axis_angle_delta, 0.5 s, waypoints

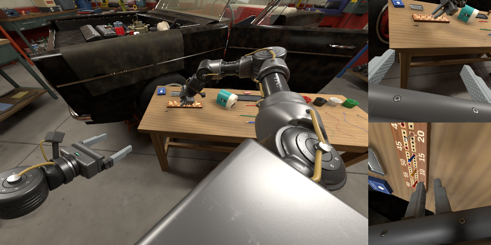R 614 -444 68, 51 8 -86, -81 39 -44, 15. L 443 -17 209, 37 -83 -41, -91 -42 4, 110. Camera 112 -51 564, 53 -43 -73, -64 -77 0

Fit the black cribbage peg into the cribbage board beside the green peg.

right position: 2.3 5.8 -2.6; rotation: 0.92 -0.12 -0.36 47.9
left position: 0.0 0.0 0.0
